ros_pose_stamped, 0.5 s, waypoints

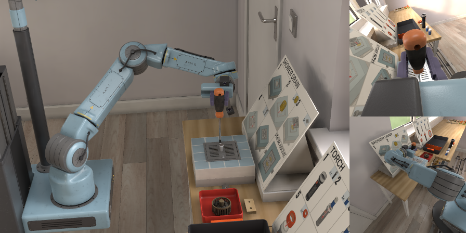R 591 -8 233, -13 -99 -7, -99 13 1, 33. Base. Camera 404 -1583 1078, 1 87 -49, 100 -5 -5
pose: {position: {x: 0.5909, y: -0.0082, z: 0.2332}, orientation: {x: 0.483, y: -0.547, z: 0.446, w: 0.518}}
gripper: {position: 0.0326}
base: {forward: 0.0000, left: 0.0000, turn_left: 0.000}

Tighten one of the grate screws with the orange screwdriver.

pose: {position: {x: 0.5900, y: -0.0144, z: 0.2261}, orientation: {x: 0.380, y: -0.626, z: 0.349, w: 0.584}}
gripper: {position: 0.0000}
base: {forward: 0.0000, left: -0.0006, turn_left: 0.000}
